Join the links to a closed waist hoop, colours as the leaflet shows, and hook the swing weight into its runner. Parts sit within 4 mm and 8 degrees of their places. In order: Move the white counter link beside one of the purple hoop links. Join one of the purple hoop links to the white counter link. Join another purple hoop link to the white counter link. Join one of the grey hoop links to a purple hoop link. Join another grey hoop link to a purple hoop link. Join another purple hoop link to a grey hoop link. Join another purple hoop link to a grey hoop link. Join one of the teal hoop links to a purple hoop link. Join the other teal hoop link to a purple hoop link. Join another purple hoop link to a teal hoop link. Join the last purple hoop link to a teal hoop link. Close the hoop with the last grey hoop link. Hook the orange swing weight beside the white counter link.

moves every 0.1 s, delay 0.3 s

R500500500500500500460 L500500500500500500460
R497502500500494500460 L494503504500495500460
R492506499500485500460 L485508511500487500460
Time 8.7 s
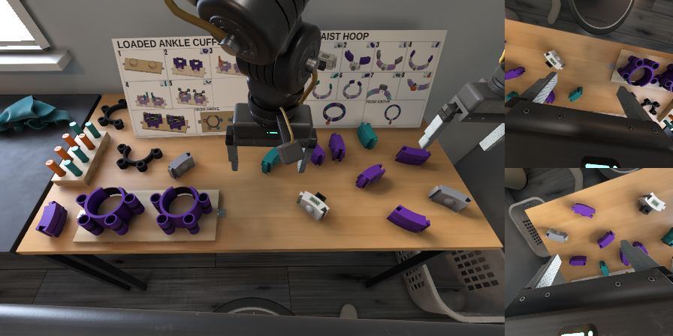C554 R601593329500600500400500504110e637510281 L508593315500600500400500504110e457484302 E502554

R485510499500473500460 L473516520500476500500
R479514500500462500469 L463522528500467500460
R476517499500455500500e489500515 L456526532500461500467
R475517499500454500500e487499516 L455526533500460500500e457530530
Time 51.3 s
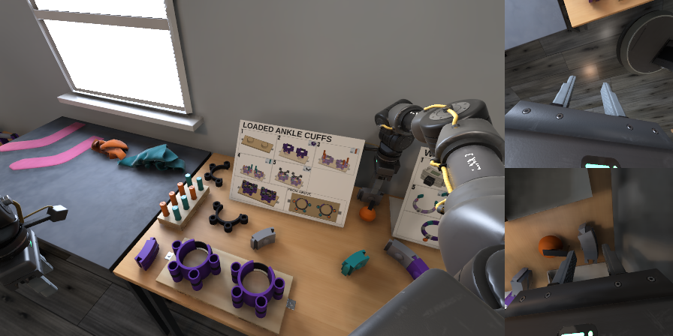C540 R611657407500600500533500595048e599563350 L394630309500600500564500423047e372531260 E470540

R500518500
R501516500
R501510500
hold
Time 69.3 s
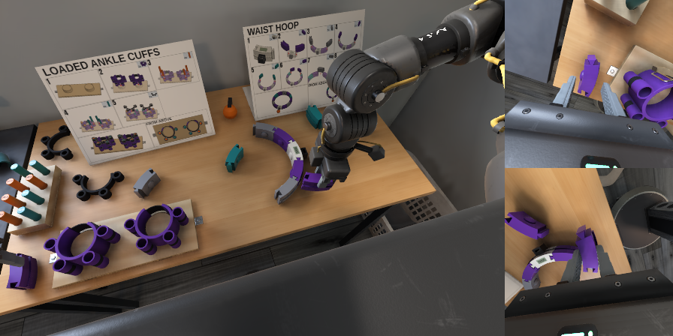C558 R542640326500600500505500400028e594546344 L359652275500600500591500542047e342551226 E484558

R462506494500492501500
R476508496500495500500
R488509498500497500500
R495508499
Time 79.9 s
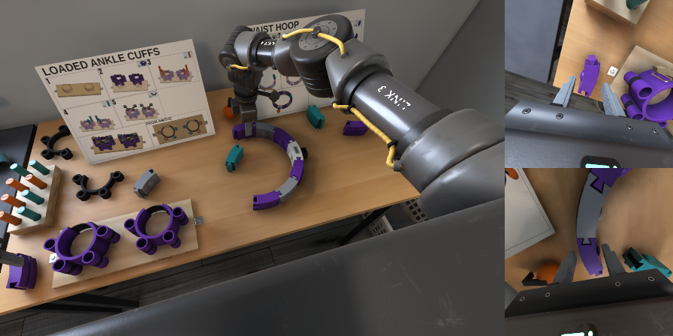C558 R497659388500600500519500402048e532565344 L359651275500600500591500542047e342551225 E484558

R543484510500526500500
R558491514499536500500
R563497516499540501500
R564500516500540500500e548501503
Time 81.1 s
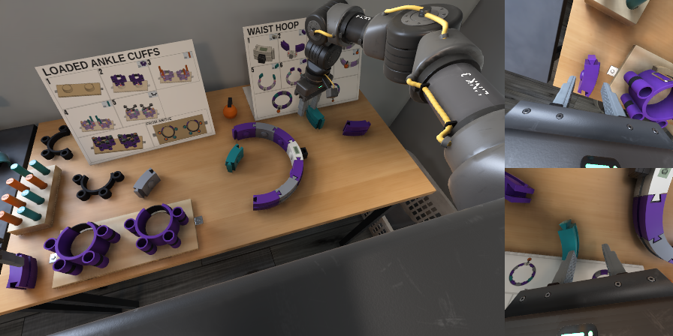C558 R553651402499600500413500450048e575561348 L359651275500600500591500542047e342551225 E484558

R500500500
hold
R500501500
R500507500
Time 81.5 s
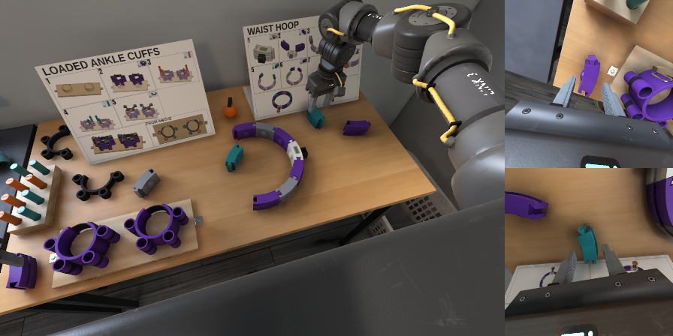C558 R558651403500600500408500460048e575561348 L359651275500600500591500542047e342551225 E484558

R500514501
R500518501500499500500
R500516501
R500510500
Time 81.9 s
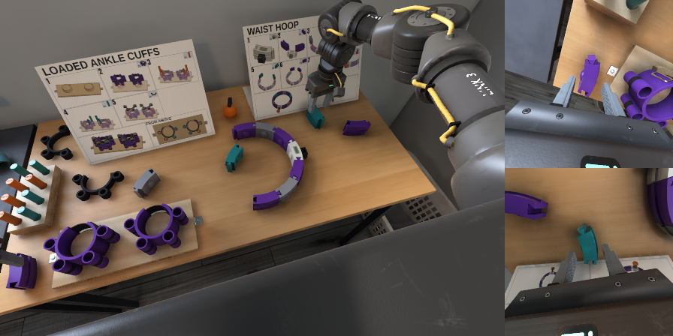C558 R557652403500600500408500460048e575562348 L359651275500600500591500542047e342551225 E484558

R500503500
hold
hold
R500500500500500500460
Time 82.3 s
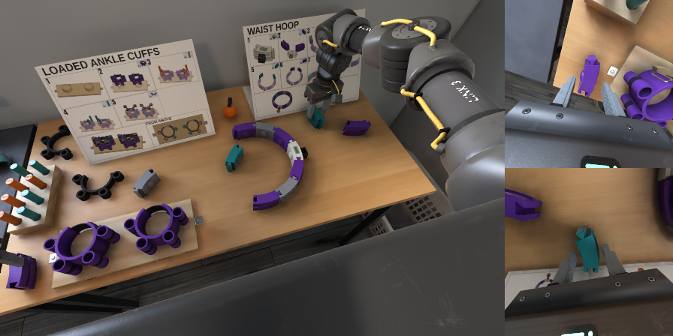C558 R558659403500600500409500459048e571567348 L359651275500600500591500542047e342551225 E484558

R500500500500500500460
R500500500500500500460
hold
R500500500500500500467
hold
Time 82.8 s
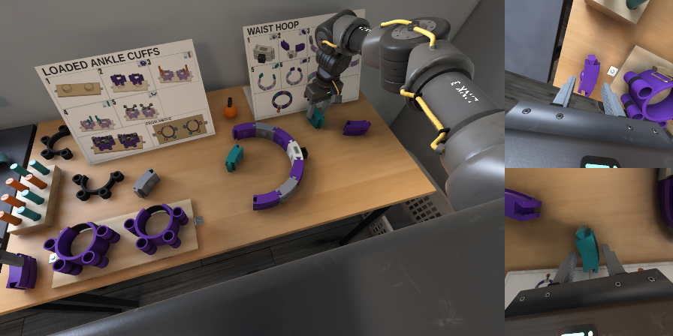C558 R558659403500600500409500459040e571567348 L359651275500600500591500542047e342551225 E484558

R500493500
R500480500
R498465497500499500500
R493454490500497501500e525462501
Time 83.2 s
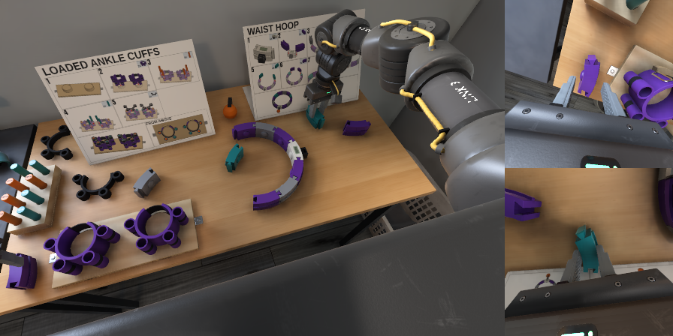C558 R558659403500600500409500459028e571567348 L359651275500600500591500542047e342551225 E484558

R483458478500493501500e527457498
R473474464499489500500
R465490454499486500500e515478497
R462497450499484500500e508486498
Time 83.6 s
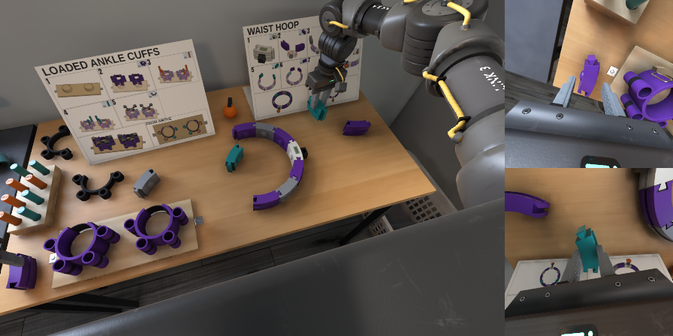C558 R555644401500600501410500457028e578558348 L359651275500600500591500542047e342551225 E484558

R462499449499484500500e502492500
R461500449499484500500e495498502 Le499502499
R460500448499483500500e486500503
R460500449500483500500e482500504
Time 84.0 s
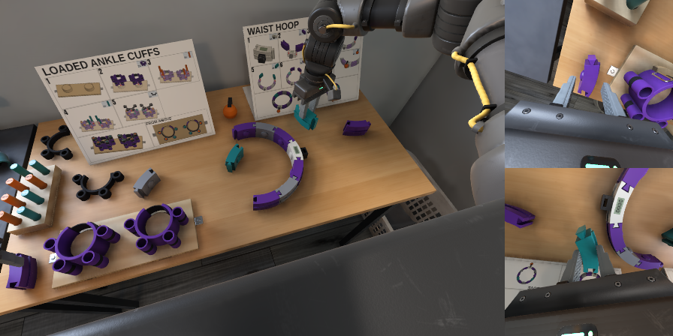C558 R542639382500600500420501439028e585547347 L359651275500600500591500542047e342551225 E484558

R460499449500484501500e477499504
R461500449499484500500
R461500449499484500500e463500504
R461500450500484500500e457491503
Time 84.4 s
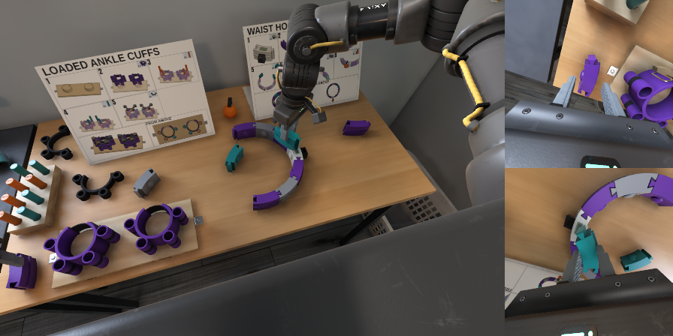C558 R523639359500600501439501421028e578546348 L359651275500600500591500542047e342552225 E484558

R461500450500484500500e453491501
R462501450499484500500e450497498
R466503455499486500500e453504496
R473506465500489500500e460507495
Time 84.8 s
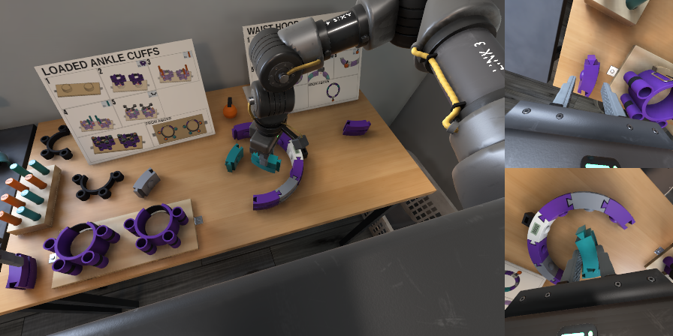C558 R507639338500600501459501409028e560544349 L359651275500600500591500542047e342552225 E484558

R482509476500492500500e472508496
R490510486
R495507494499498501500
R499505498
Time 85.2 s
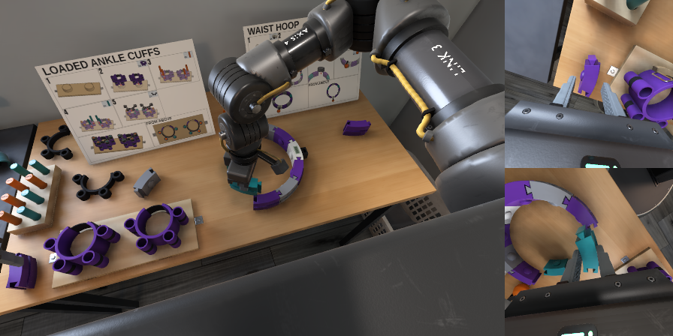C558 R496642323501600500475501403028e543546348 L359651275500600500591500542047e342552225 E484558

R500503500
R500502500
hold
hold
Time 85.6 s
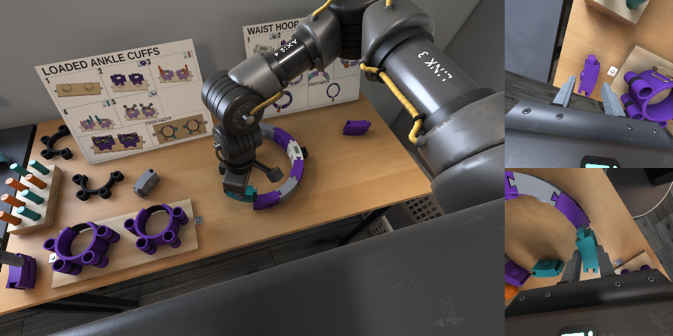C558 R494644321500600500476499403028e542548347 L359651275500600500591500542047e342552225 E484558

hold
R500501500501499500500
R500503500
R500506500500499500500
R500509500
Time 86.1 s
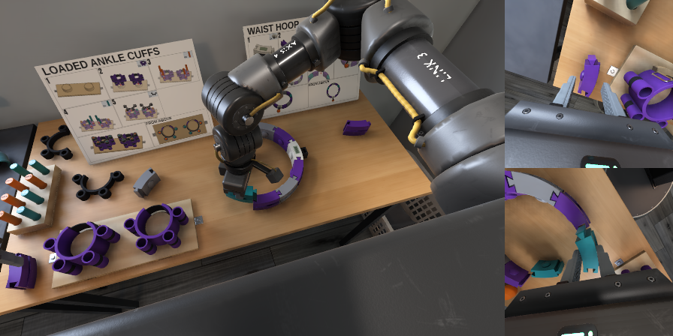C558 R494645321500600500476500403028e542549347 L359651275500600500591500542047e342552225 E484558

R501514500
R501518500500501500500
R501521500
R501521500
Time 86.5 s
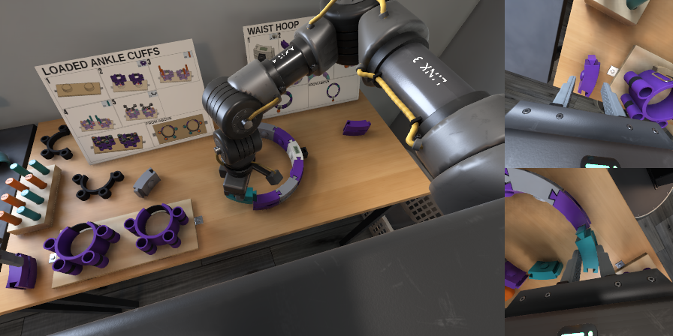C558 R494648321500600500478500403028e541551347 L359651275500600500591500542047e342552225 E484558

R500517500
R500510500
R500504500
hold
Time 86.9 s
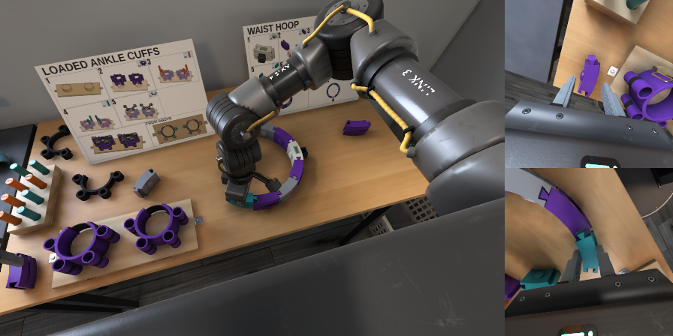C558 R494656321500600500477500403028e541558347 L359651275500600500591500542047e342552225 E484558

hold
R501500500500500500520
hold
hold
hold
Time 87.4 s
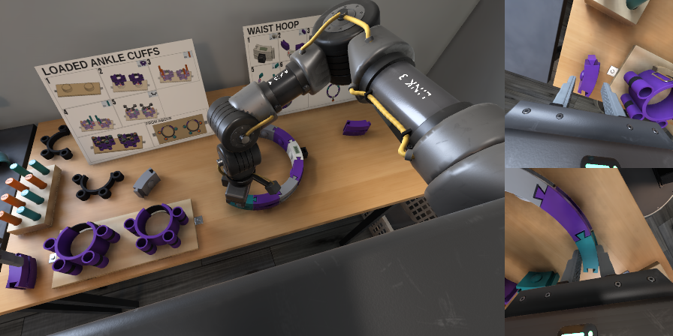C558 R494658321500600500477500403028e541560347 L359651275500600500591500542047e342552225 E484558

R500498501500499500500
R499488505500495500500
R498479512500488500500e502477502
R495480528500473500500e503474502
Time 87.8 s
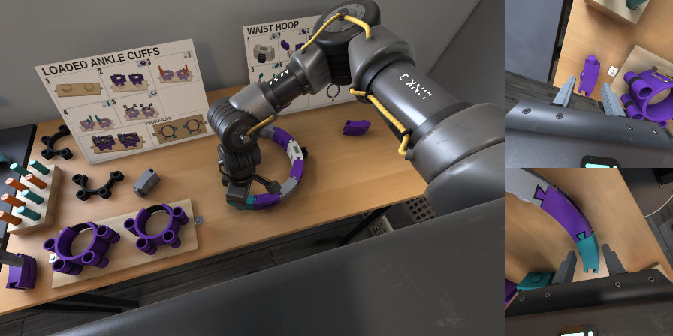C558 R494658321500600500477500403048e541560347 L359651275500600500591500542047e342552225 E484558

R492488543500460500500e503477502
R492495551500452500500
R491498552500451500500
R491500551500451500500
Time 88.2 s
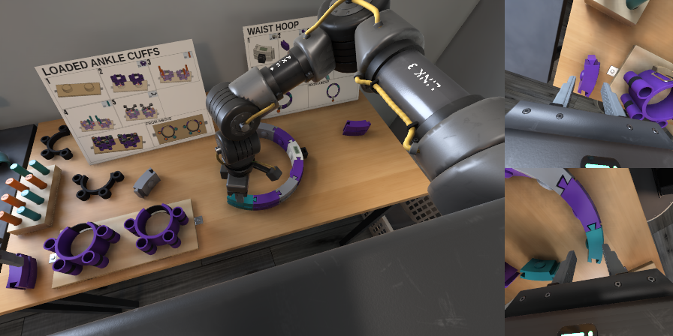C558 R493652327500600500496500400048e542553348 L359651275500600500591500542047e342552225 E484558

R491499549501452500500
R493499540501460500500e486491496
R495499529501471500500e489495497
R498500516500484500500e497501500
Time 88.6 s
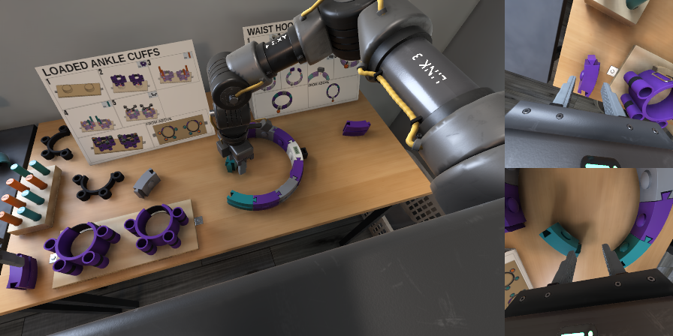C558 R489651348500600499560499420048e540548347 L359652275500600500591500542047e342552225 E484558

Re499501500
hold
hold
hold
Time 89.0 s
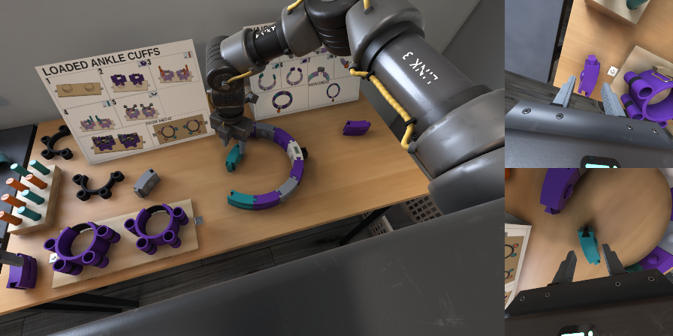C558 R487651361500600500588500453048e536546346 L359651275500600500591500542047e342552225 E484558

R500508499
R500516499
R500519499
R499516501
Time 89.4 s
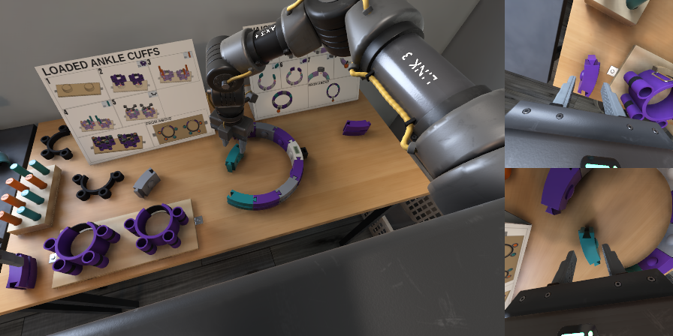C558 R487651361500600500589500454048e536546346 L359651275500600500591500542047e342552225 E484558

R499511500
hold
hold
hold
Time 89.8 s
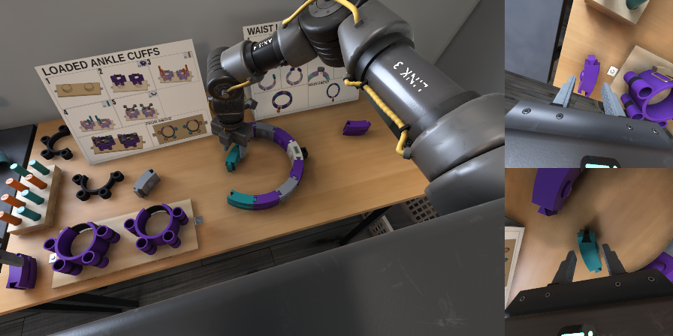C558 R487658361500600500589499454048e534551345 L359651275500600500591500542047e342552225 E484558

R501500499500500500460
R501500500500500500460
R500499500500500500460
hold
R500500500500500500467
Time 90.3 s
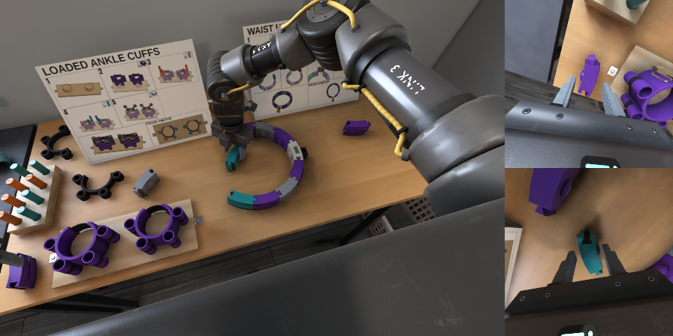C558 R487659361500600500589500454048e534552345 L359651275500600500591500542047e342552225 E484558

hold
R500494500
R500482500
R499466503500502501500
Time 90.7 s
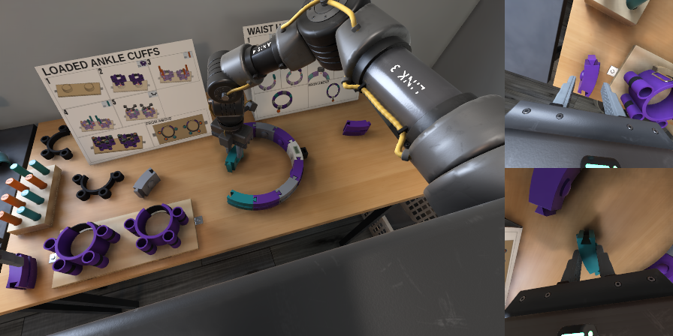C558 R487659361500600500589500454027e534552345 L359651275500600500591500542047e342552225 E484558

R498454507500504500500
R494458519500511500500
R487474536500520500500
R485493543500524500500
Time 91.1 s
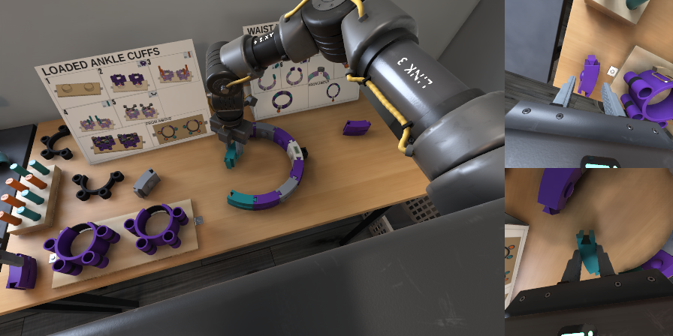C558 R487652361500600500588500453027e536547346 L359651275500600500591500542047e342552225 E484558

R487505537500520500500
R492510523501513500500
R497510512501506500500
R500508504501502500500
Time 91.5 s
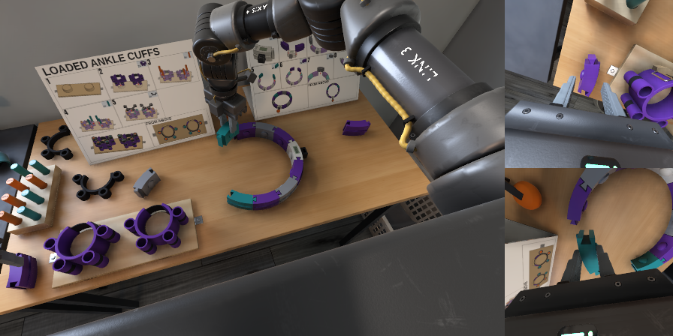C558 R483640373500600499575500433027e530544344 L359651275500600500591500542047e342552225 E484558

R500506501500501500500
hold
hold
hold
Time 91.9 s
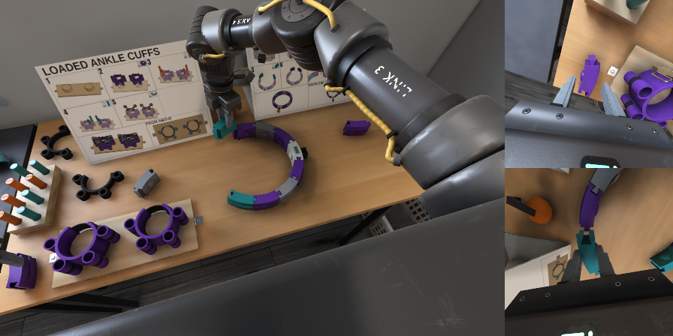C558 R480644380500600500566500425027e524550342 L359651275500600500591500542047e342552225 E484558

R501499500
hold
hold
hold
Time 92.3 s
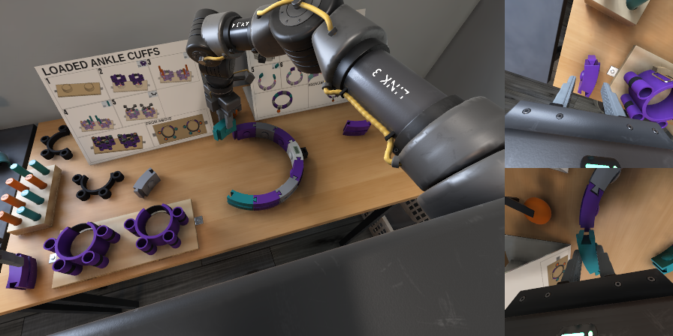C558 R480645380500600500565500424027e524551341 L359651275500600500591500542047e342552225 E484558

R500502500
R500504499
R500507499
R500509500
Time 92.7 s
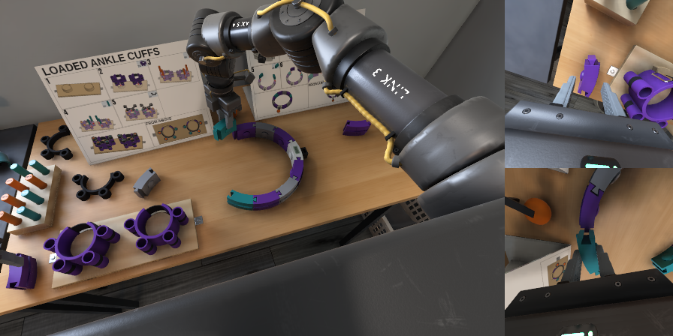C558 R480645380500600500565500424027e524551341 L359651275500600500591500542047e342552225 E484558

R501514500
R501518500
R501521500
R501522500
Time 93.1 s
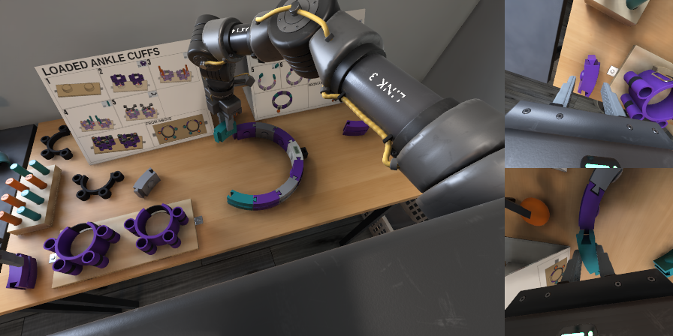C558 R481649380500600500565500424027e523554341 L359651275500600500591500542047e342552225 E484558

R500517500
R500510500
R500504500
hold
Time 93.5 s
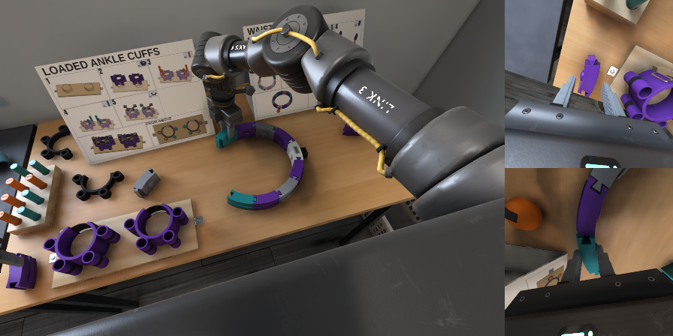C558 R481657380500600500566500424027e521559340 L359651275500600500591500542047e342552225 E484558

hold
R500501500500500500521
hold
hold
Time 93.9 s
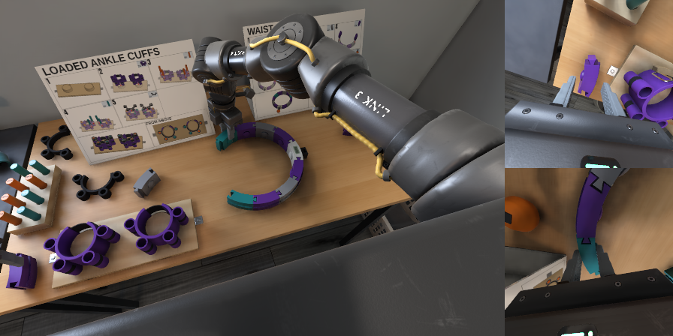C558 R481659380500600500565500424027e520562339 L359651275500600500591500542047e342552225 E484558

hold
R503493500500498500500
R507483500500496500500
R520479502500488500500
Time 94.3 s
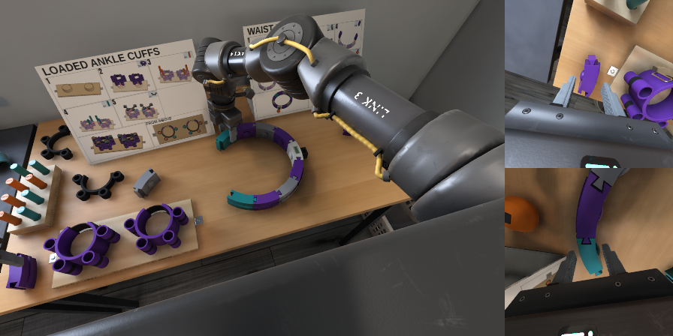C558 R481659380500600500565500424048e520562339 L359651275500600500591500542047e342552225 E484558

R540483504500475500500e546476518
R555490505500466500500e557480520
R562496506500462500500e560486516
R562499506500461500500e558490512
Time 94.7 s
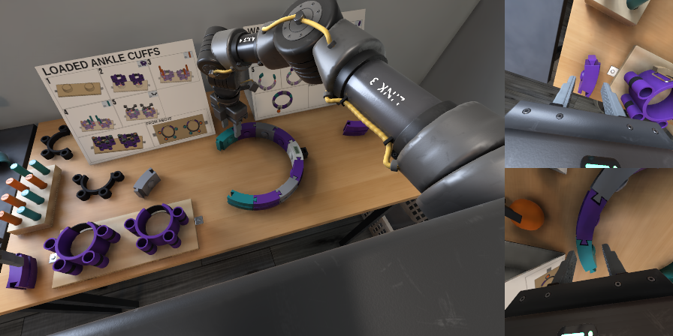C558 R489652381500600500578500438048e531554344 L360651275500600500591500542047e343552225 E484558

R561499506500461500500e556493507
R560500505499461500500e554497504
R561500505499462500500e554500501
R561500505500462500500e552500497
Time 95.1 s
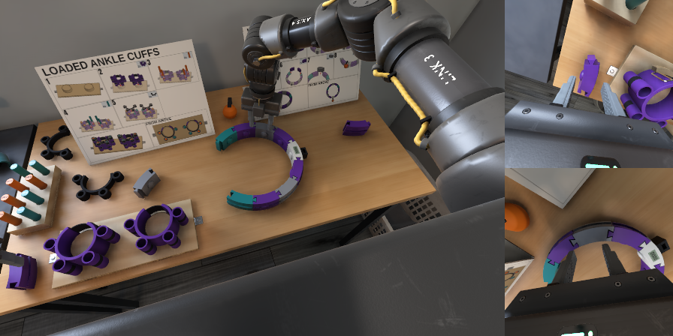C558 R511651383500600501598500482048e549550349 L359651275500600500591500542047e342552225 E484558

R562500506500460500500e550500495
R560500505500461500500e546499493
R560499506500461499500e543500492
R561499506500461499500e540503489
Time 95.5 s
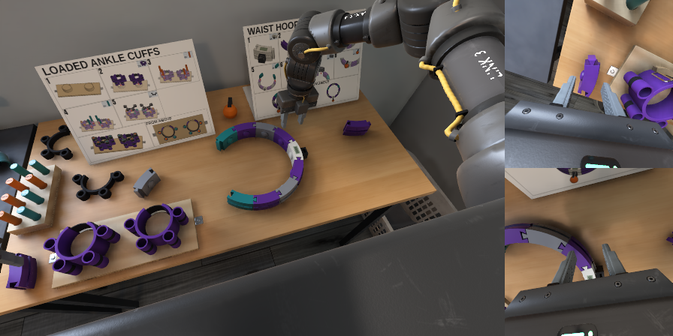C558 R536651385500600500593500536048e572549349 L359651275500600500591500542047e342551225 E484558

R562501506500461500500e540504488
R561500506500461500500e537504488
R560500505500461500500e532503488
R552500504500466500500e525503489
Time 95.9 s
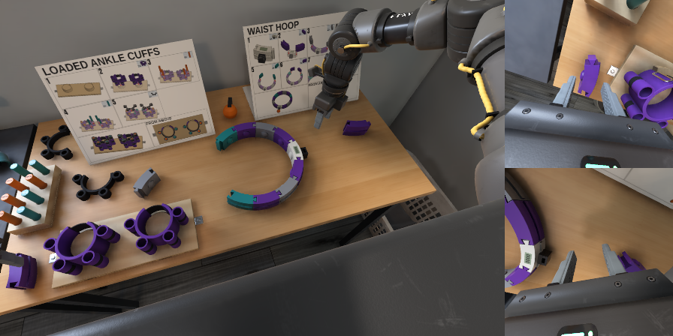C558 R562651388500600500560500580048e591549345 L359651275500600500591500542047e342552225 E484558

R541500503500474500500e518503491
R524500502500483499500e509504495
R511500501
hold
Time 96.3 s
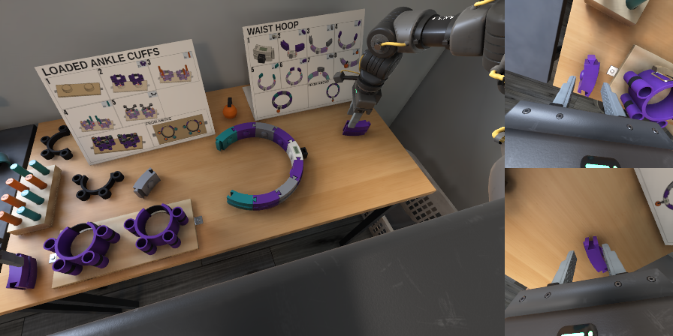C558 R586651390499600500510500599048e605551339 L359651275500600500591500542047e342552225 E484558

hold
hold
hold
R500507500
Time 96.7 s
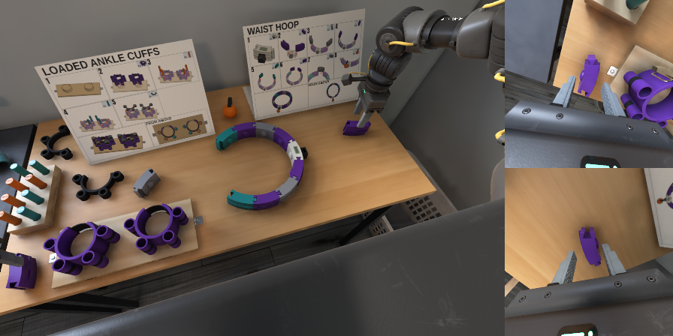C558 R589651390500600500503500600048e607552339 L359651275500600500591500542047e342552225 E484558

R500514501
R501518500
R500516500
R500510500
hold
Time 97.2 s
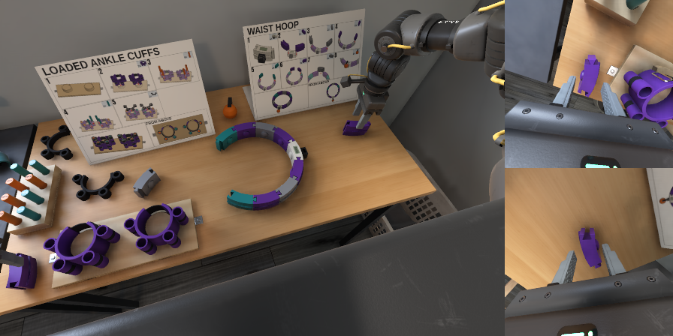C558 R589654390500600500503500600048e606553339 L359651275500600500591500542047e342552225 E484558

hold
hold
R500499500500500500460
R500500500500500500460
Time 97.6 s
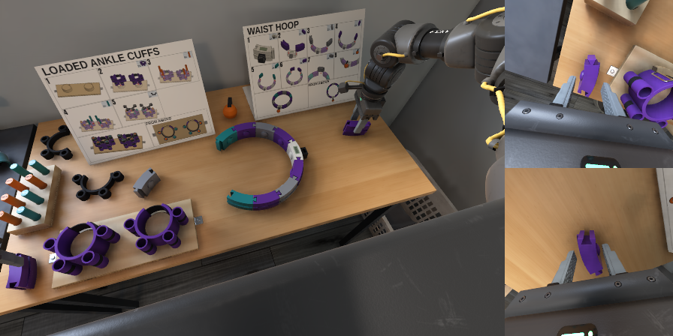C558 R589658390500600500503500600048e605556340 L359651275500600500591500542047e342552225 E484558

R500500500500500500460
R500500500500500500464
hold
hold
R500492500
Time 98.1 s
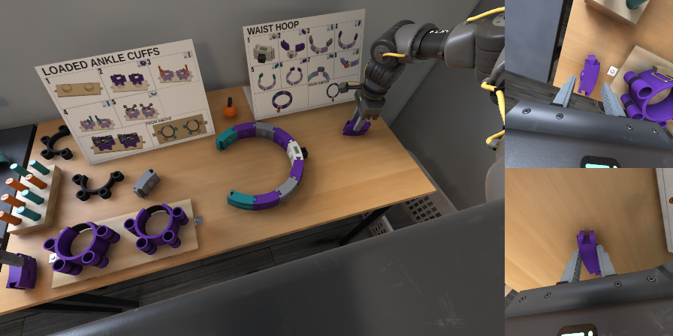C558 R589658390500600500503500600027e604556340 L359651275500600500591500542047e342552225 E484558

R500479500
R495465499500503500500
R486455496500507500500
R470460493500513500500
